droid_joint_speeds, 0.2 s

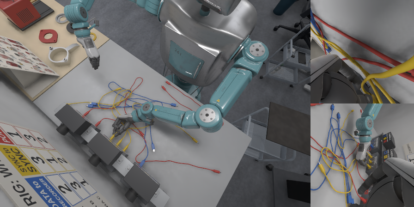R joints 131 85 -114 116 110 -54 -53, 483 -333 179, 29 -9 -95, 29 96 0, 12, tips 15 28 124, 15 66 125, 6 44 74. L joints 91 8 -116 80 -5 -40 8, 663 -49 33, 97 8 -23, 1 93 36, 0, tips 15 -39 124, 17 -56 125, 6 -44 67. Torso joints 195. Base. Camera 659 174 809, -31 -20 -93, -62 78 4

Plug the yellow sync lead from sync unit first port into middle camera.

[0.00, 0.01, 0.00, 0.01, 0.00, -0.01, 0.00, 0.88, 0.000, 0.000, 0.000, 0.000, 0.000, 0.000, 0.000, 0.000, 0.000, -0.08, 0.06, 0.09, 0.14, -0.15, -0.09, 0.09, 0.99, 0.000, 0.000, 0.000, 0.000, 0.000, 0.000, 0.000, -0.001, 0.006, 0.000, 0.000, 0.000, 0.00]
